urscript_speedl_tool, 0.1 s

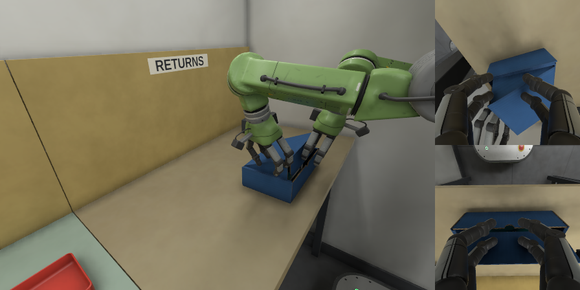R 273 306 562, -20 97 16, -62 0 -78, 36, tips 18 -26 146, 18 25 147, -18 27 147, -18 -27 146. L 131 288 501, 29 94 18, -53 0 85, 49, tips 19 32 146, 18 -32 146, -18 -33 147, -18 33 146. Base. Camera 1207, -3 41 91, 100 7 0

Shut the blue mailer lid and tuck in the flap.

speedl(in_tool([0.011, -0.008, 0.013, 0.00, 0.00, 0.00]), a=5) # right
rq_move(183) # right
set_thumb([0.000, 0.000, 0.000]) # right
set_index([0.000, 0.000, 0.000]) # right
set_middle([0.000, 0.000, 0.000]) # right
set_ring([0.000, 0.000, 0.000]) # right
speedl(in_tool([0.006, -0.012, 0.026, 0.00, 0.00, 0.00]), a=5) # left
rq_move(156) # left
set_thumb([0.000, 0.000, 0.000]) # left
set_index([0.000, 0.000, 0.000]) # left
set_middle([0.000, 0.000, 0.000]) # left
set_ring([0.000, 0.000, 0.000]) # left
set_base([0.000, 0.000, 0.00])
